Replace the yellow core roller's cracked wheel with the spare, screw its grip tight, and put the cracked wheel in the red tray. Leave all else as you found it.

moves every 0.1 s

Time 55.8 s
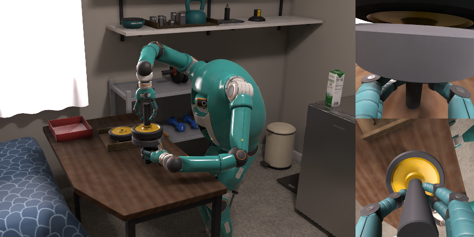C520 R463661694500600500598500520023t500480645i512521646m488518646e470598768 L465703694447509584584500554025t500522645i512480646m488479646e569699665

R500500500499445500500
R499500500499444500500
R499500500499444500500
R499500500499444500500i500484495m500490497
R499500500499445500500t500514494i500485495m500491497
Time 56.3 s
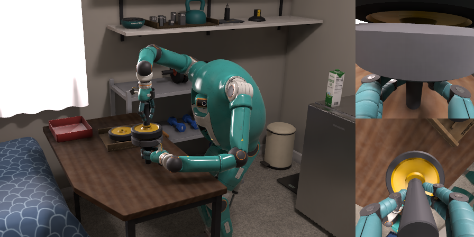C520 R463661694501600500532500595023t500480645i512521646m488518646e467602768 L465703694446509584584500554025t500522645i512479646m488479646e569699664

R499500500499445500500e497505501
R500500500499445500500t500514495
R500500500498444500500t500516493i500483494m500490496
R500500500499444500500
R499500500499445500500
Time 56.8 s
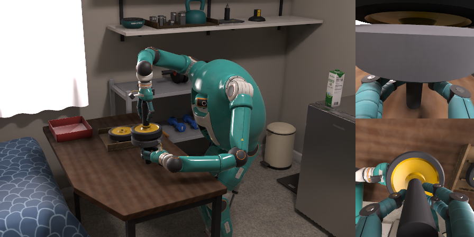C520 R463661694500600500435500576022t500480644i512521646m488518646e465606768 L465703694446509584584499554025t500522645i512479646m488479646e569699665

R500500499499445500500t500517493
R500500500499445500500i500482494m500489496
R500500500499444500500e499502500
R500500500499444500500t500516494i500483495m500491497
R500500499499444500500t500519492i500482494m500489496
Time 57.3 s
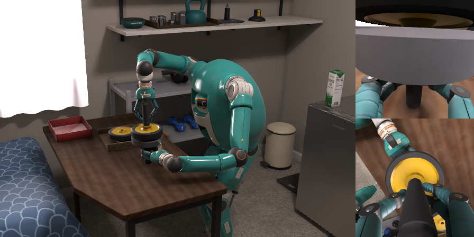C520 R463661694500600500402500482022t500480644i512521646m488517645e464608768 L465703693446509584584499554025t500522645i512479646m488479646e569699665

R500500499499445500500t500521491i500480493m500487496
R500500500499445500500t500519492i500482493m500489496
R500500500499447499500t500521491i500480493m500487496
R499500500499452500500t500518492i500482493m500490496
R500499500500463500500t500520491i500480493m500488496
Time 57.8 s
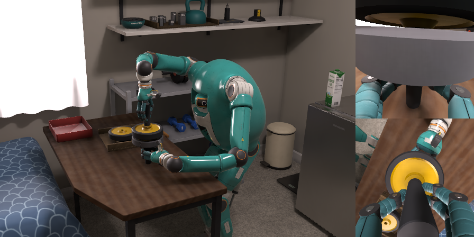C520 R463661694500600500461500408022t500480644i512521646m488517646e463611768 L465703693446509584584500554025t500522645i512479646m488479646e569699665

R500497500500480500500t500521490i500479492m500487495
R500496499t500521491
R500497500t500517494i500483494m500491497
Rt500514495i500485495m500493498
hold
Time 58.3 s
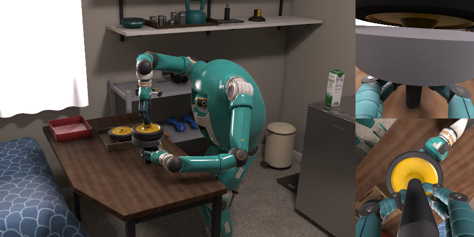C520 R463660694500600500477500403022t500480645i512521646m488517646e463611768 L465703694447509584584500554025t500522645i512480646m488479646e569699665

hold
R500495500500504500500
R500490501500507500500
R500488506500511500500
R500488512500514500500
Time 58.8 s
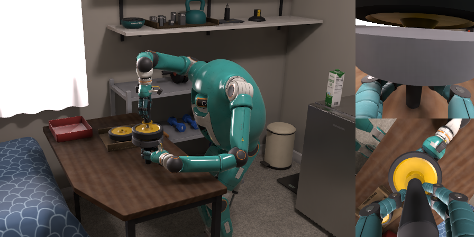C520 R463657695500600500468500405022t500480645i512521646m488517646e463609769 L465703694447509584584500554025t500522645i512480646m488479646e569699665

R499490522501517500500
R500494530501518500500t500516494i500483494m500491497e482488529
R500497537500518500500t500518492i500481493m500489496e479487536
R500499541501519499500t500520491i500480492m500488495
R500500542501519499500
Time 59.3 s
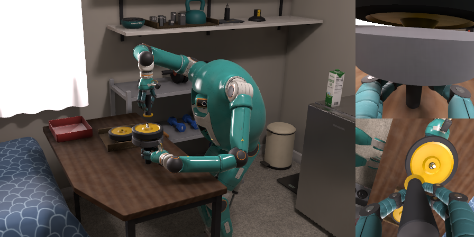C520 R463654712500600500438500421022t500480644i512521646m488517646e453603786 L465703694447509584584500554025t500522645i512480646m488479646e569700664

R500501541501519499500
R500505541501519500500t500521491i500479492
R501511541501519500500
R501517542501519499500
R500522542501519499500
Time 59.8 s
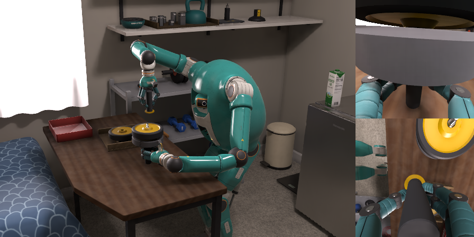C520 R464658735500600500414500448022t500480644i512521646m488517646e446602807 L465703694447509584584500554025t500522645i512480646m488479646e569700664

R500525542501519500500e493504539
R500525541501519500500e496502538
R500525542501519500500
R500526542500519499500
R500527541500519499500
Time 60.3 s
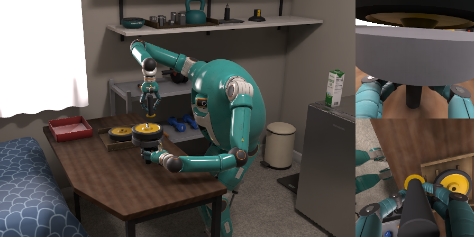C520 R464671755500600500402500478022t500480644i512521646m488517646e443606829 L465703694447509584584500554025t500522645i512480646m488479646e569699665

R500527539501519500500
R501527532501518500500
R501528524501518500500
R500529516501519500500
R500530508500519500500e498511502
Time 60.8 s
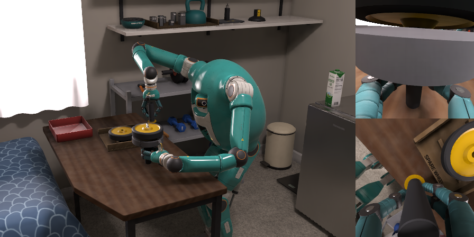C520 R464686773500600500401500514022t500480644i512521646m488517646e444612843 L465703694447509584584500554025t500522645i512480646m488479646e569699665

R500532503500519500500e496513497
R500532500501518500500e494515493
R500530500501517500500e495514491
R500527500500515500500e496514494
R500522500500511500500
